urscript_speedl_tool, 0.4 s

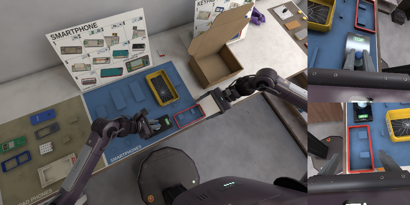R 310 691 198, -63 71 -30, -43 0 90, 92. L 78 721 123, 75 64 17, 42 -25 -87, 17. Base. Camera 764, 8 95 31, 100 -9 0

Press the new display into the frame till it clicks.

speedl(in_tool([0.002, 0.000, 0.010, 0.00, 0.00, 0.00]), a=5) # right
rq_move(41) # right
speedl(in_tool([0.009, 0.002, -0.009, -0.05, -0.01, -0.05]), a=5) # left
rq_move(255) # left
set_base([0.000, 0.000, 0.000])
